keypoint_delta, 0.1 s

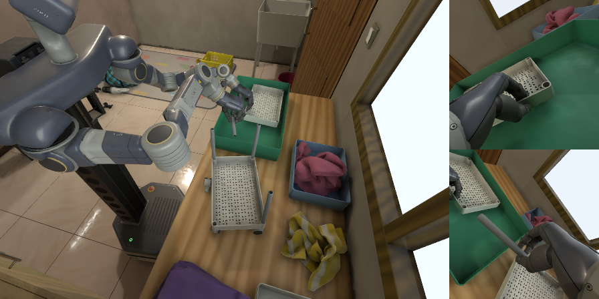R 39 561 634, 5 100 -5, 99 -4 15, 8, tips 17 35 125, 25 59 125, 4 57 124, -10 43 56, -22 42 51. L 127 737 918, 13 95 -29, -94 21 26, 0, tips 14 -39 124, 23 -52 124, 6 -51 124, -10 -43 56, -22 -42 51. Base. Camera 788, 1 76 64, 100 -1 0

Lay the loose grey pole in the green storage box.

R507514554509500498492501495t502533485i497486494m501484492r500500500l501499501 L505517499486501504495502502t500472487i497514493m499515490r500500500l500500500 B500500500
